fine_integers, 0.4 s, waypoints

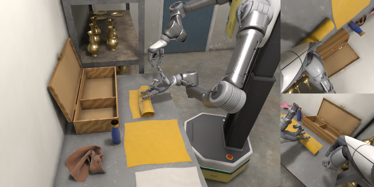R 514 134 133, -2 19 -98, 85 53 9, 7, tips 16 34 134, 16 68 135, 7 47 80, -11 44 71. L 511 345 158, 80 26 53, -49 -20 85, 104, tips 6 31 124, 29 -155 104, 6 -38 78, -19 -157 105. Base. Camera 365 1200 742, 18 -77 -61, -98 -22 0
51397,13364,13312,-14558,-26455,-2422,733,1576,3362,13417,1648,6766,13514,685,4665,8023,-1085,4367,7142,51107,34523,15833,7037,9327,17338,10370,628,3064,12357,2913,-15511,10437,558,-3825,7818,-1938,-15653,10546,0,0,0

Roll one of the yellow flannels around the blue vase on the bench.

51403,13376,13312,-14557,-26456,-2424,728,1524,3354,13415,1606,6794,13515,673,4668,8018,-1085,4380,7173,50878,34434,14547,7044,9312,17344,10370,589,3194,12297,2908,-15550,10358,559,-3833,7840,-1952,-15692,10478,0,0,1
